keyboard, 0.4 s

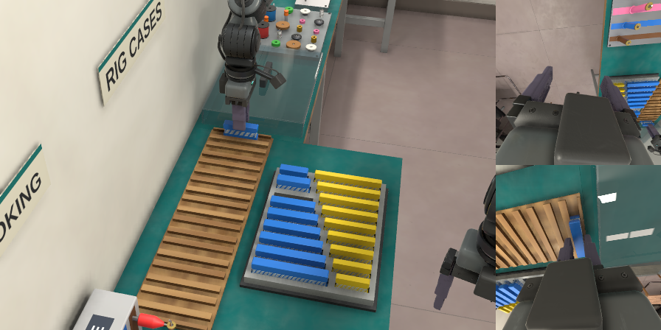R -8 897 1210, 0 100 0, 22 0 97, 24. L 320 725 546, 0 100 0, -88 0 48, 94. Base. Camera 953, 1 65 76, 100 -1 0

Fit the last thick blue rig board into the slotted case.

R> f14
